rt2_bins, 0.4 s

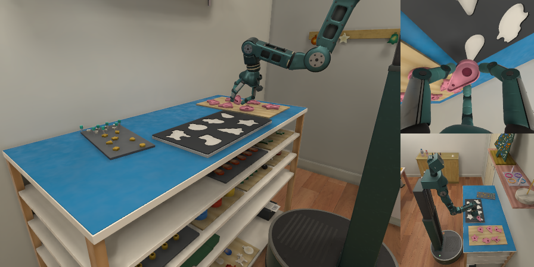R 487 69 876, 52 9 -85, 70 52 48, 51, tips 0 -34 152, 30 17 152, -29 17 152. Base. Camera -126 1043 1115, 61 -71 -34, -76 -65 -1

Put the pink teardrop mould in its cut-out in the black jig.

0 138 155 117 95 175 214 193 128 128 128 128 128 129 128 128 128 128 128 128
